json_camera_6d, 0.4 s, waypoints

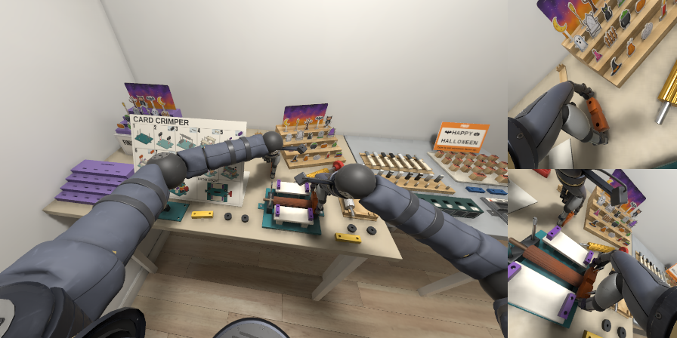R 206 99 555, 1 74 67, 14 -66 74, 68, tips 15 4 125, 24 88 125, 6 88 125, -10 40 65, -21 39 59. L 86 -5 743, 0 74 67, -14 66 -74, 87, tips 15 4 124, 24 -97 126, 7 -97 125, -10 -39 64, -21 -39 58. Base. Camera 521, 0 -74 -67
{"right": {"position": [0.206, 0.099, 0.555], "rotation": [-0.991, -0.088, 0.105, 0.137, -0.663, 0.736], "gripper": 0.068, "thumb": [0.015, 0.004, 0.125], "index": [0.024, 0.088, 0.125], "middle": [0.006, 0.088, 0.125], "ring": [-0.010, 0.040, 0.065], "little": [-0.021, 0.039, 0.059]}, "left": {"position": [0.086, -0.005, 0.743], "rotation": [0.990, 0.096, -0.104, -0.142, 0.661, -0.737], "gripper": 0.087, "thumb": [0.015, 0.004, 0.124], "index": [0.024, -0.097, 0.126], "middle": [0.007, -0.097, 0.125], "ring": [-0.010, -0.039, 0.064], "little": [-0.021, -0.039, 0.058]}, "base": [0.000, 0.000, 0.000]}

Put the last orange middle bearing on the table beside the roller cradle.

{"right": {"position": [0.206, 0.088, 0.544], "rotation": [-0.991, -0.086, 0.103, 0.134, -0.666, 0.734], "gripper": 0.052, "thumb": [0.016, 0.031, 0.123], "index": [0.023, 0.075, 0.125], "middle": [0.006, 0.075, 0.123], "ring": [-0.010, 0.040, 0.061], "little": [-0.021, 0.039, 0.055]}, "left": {"position": [0.086, -0.006, 0.743], "rotation": [0.990, 0.096, -0.104, -0.142, 0.661, -0.737], "gripper": 0.087, "thumb": [0.015, 0.004, 0.124], "index": [0.024, -0.098, 0.125], "middle": [0.007, -0.098, 0.125], "ring": [-0.010, -0.040, 0.065], "little": [-0.021, -0.038, 0.058]}, "base": [0.000, 0.000, 0.000]}
